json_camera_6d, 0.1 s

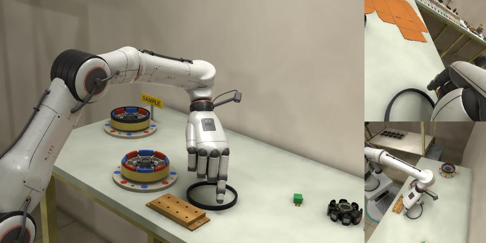R 83 166 1340, -4 93 36, 19 36 -91, 97, tips 21 -16 175, 21 144 178, 9 62 105, -14 57 94, -30 55 84. Base. Camera 1544, 4 -93 -37
{"arm": {"position": [0.083, 0.166, 1.340], "rotation": [0.981, -0.036, 0.190, 0.190, 0.358, -0.914], "gripper": 0.097, "thumb": [0.021, -0.016, 0.175], "index": [0.021, 0.144, 0.178], "middle": [0.009, 0.062, 0.105], "ring": [-0.014, 0.057, 0.094], "little": [-0.030, 0.055, 0.084]}, "base": [0.000, 0.000, 0.000]}

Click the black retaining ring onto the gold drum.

{"arm": {"position": [0.083, 0.167, 1.340], "rotation": [0.981, -0.036, 0.190, 0.190, 0.358, -0.914], "gripper": 0.098, "thumb": [0.021, -0.016, 0.175], "index": [0.021, 0.148, 0.176], "middle": [0.009, 0.062, 0.105], "ring": [-0.014, 0.057, 0.093], "little": [-0.029, 0.055, 0.084]}, "base": [0.000, 0.000, 0.000]}
